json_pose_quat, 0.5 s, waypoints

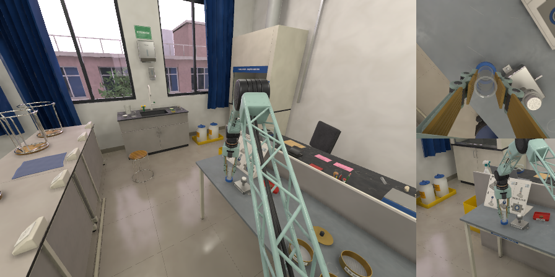R 830 -444 96, 0 0 -100, -70 -72 0, 39. Camera 61 166 829, 80 -44 -41, -48 -88 0
{"arm": {"position": [0.830, -0.444, 0.096], "rotation": [0.000, 0.927, -0.376, -0.002], "gripper": 0.039}}

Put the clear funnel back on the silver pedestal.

{"arm": {"position": [0.777, -0.471, 0.173], "rotation": [-0.002, 0.915, -0.403, -0.001], "gripper": 0.025}}
